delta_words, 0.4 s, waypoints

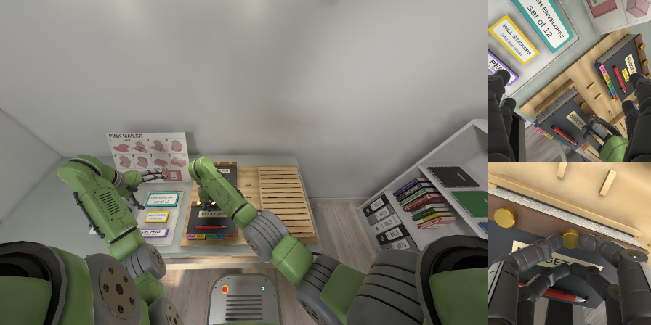R -141 720 329, 4 99 -10, 92 0 38, 15, tips 18 -14 146, 18 16 146, -18 6 143, -18 -7 143. L -387 595 340, 21 93 31, 53 -37 76, 126, tips 18 74 147, 18 -74 147, -18 -74 147, -18 74 147. Base. Camera 839, 0 77 63, 100 0 0

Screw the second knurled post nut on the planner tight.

R left 17 away 1 cw 55 close 14t500507497i500487495m500496498r500503498 L right 0 B500500500
